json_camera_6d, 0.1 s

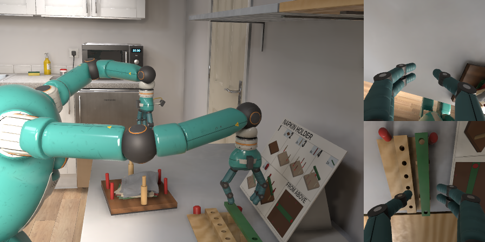R 169 214 1135, -2 98 21, 98 -2 17, 49, tips 0 -34 145, 12 33 146, -12 33 146. L -148 44 1680, -4 97 22, 44 21 -87, 34, tips 0 26 146, 12 -25 147, -12 -25 146. Base. Camera 559, 3 -98 -22
{"right": {"position": [0.169, 0.214, 1.135], "rotation": [-0.173, -0.213, 0.961, 0.985, -0.015, 0.174], "gripper": 0.049, "thumb": [0.000, -0.034, 0.145], "index": [0.012, 0.033, 0.146], "middle": [-0.012, 0.033, 0.146]}, "left": {"position": [-0.148, 0.044, 1.680], "rotation": [0.898, -0.065, 0.436, 0.439, 0.214, -0.873], "gripper": 0.034, "thumb": [0.000, 0.026, 0.146], "index": [0.012, -0.025, 0.147], "middle": [-0.012, -0.025, 0.146]}, "base": [0.000, 0.000, 0.000]}

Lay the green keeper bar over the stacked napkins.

{"right": {"position": [0.170, 0.220, 1.136], "rotation": [-0.173, -0.214, 0.961, 0.985, -0.016, 0.173], "gripper": 0.049, "thumb": [0.000, -0.034, 0.145], "index": [0.012, 0.033, 0.146], "middle": [-0.012, 0.033, 0.147]}, "left": {"position": [-0.148, 0.044, 1.680], "rotation": [0.898, -0.064, 0.436, 0.439, 0.213, -0.873], "gripper": 0.034, "thumb": [0.000, 0.026, 0.145], "index": [0.012, -0.025, 0.147], "middle": [-0.012, -0.025, 0.146]}, "base": [0.000, 0.000, 0.000]}
